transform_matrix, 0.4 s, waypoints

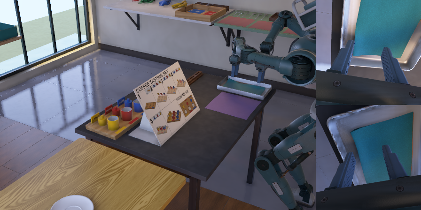R 318 -98 70, 0 12 -99, 0 99 12, 46. L 490 -104 69, 0 13 -99, 0 99 13, 46. Base. Camera -246 2008 1007, 47 -75 -47, -85 -53 0
right matrix: -1.000 0.004 0.000 0.318 0.004 0.993 0.116 -0.098 0.001 0.116 -0.993 0.070; gripper: 0.046
left matrix: -1.000 0.004 0.000 0.490 0.004 0.991 0.133 -0.104 0.001 0.133 -0.991 0.069; gripper: 0.046
base: 0.000 0.000 0.000

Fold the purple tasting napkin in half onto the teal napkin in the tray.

right matrix: -1.000 0.004 0.003 0.305 0.004 0.999 0.039 0.057 -0.003 0.039 -0.999 0.066
left matrix: -1.000 0.007 -0.002 0.477 0.007 0.998 0.057 0.051 0.003 0.057 -0.998 0.067
